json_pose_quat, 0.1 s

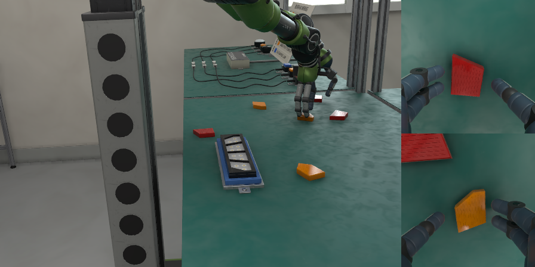R 411 154 32, 0 0 -100, -53 -85 0, 58, tips 0 -38 146, 12 37 146, -12 37 146. L 501 356 30, -1 1 -100, 95 -31 -1, 58, tips 0 38 145, 12 -37 146, -12 -37 146. Base. Camera 56 -1111 420, 2 94 -34, 100 -3 -5
{"right": {"position": [0.411, 0.154, 0.032], "rotation": [0.001, 0.962, -0.274, -0.001], "gripper": 0.058, "thumb": [0.000, -0.038, 0.146], "index": [0.012, 0.037, 0.146], "middle": [-0.012, 0.037, 0.146]}, "left": {"position": [0.501, 0.356, 0.030], "rotation": [0.006, -0.810, -0.587, 0.000], "gripper": 0.058, "thumb": [0.000, 0.038, 0.145], "index": [0.012, -0.037, 0.146], "middle": [-0.012, -0.037, 0.146]}, "base": [0.000, 0.000, 0.000]}

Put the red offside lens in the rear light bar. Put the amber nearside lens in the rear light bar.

{"right": {"position": [0.409, 0.153, 0.019], "rotation": [0.013, 0.962, -0.274, -0.004]}, "left": {"position": [0.500, 0.355, 0.019], "rotation": [0.010, -0.809, -0.588, 0.008]}}
